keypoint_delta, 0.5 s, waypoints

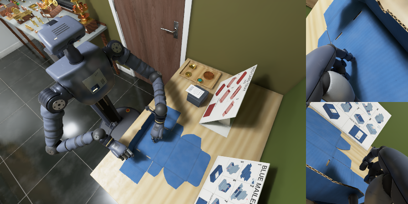R -225 909 204, 39 88 -26, 74 -47 -48, 30, tips 16 16 107, 16 78 108, 6 44 74, -10 40 66, -21 39 60. L -52 948 337, 20 98 2, 53 -12 84, 70, tips 15 12 123, 15 -103 125, 6 -44 75, -10 -40 66, -21 -39 60. Base. Camera 969, -8 84 53, 100 9 0

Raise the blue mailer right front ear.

R567485504498501502492507506t500500500i500500500m500500500r500501500l500500500 L498514500496497498510501525t500500500i505511503m500501501r500500500l500500500 B500500500
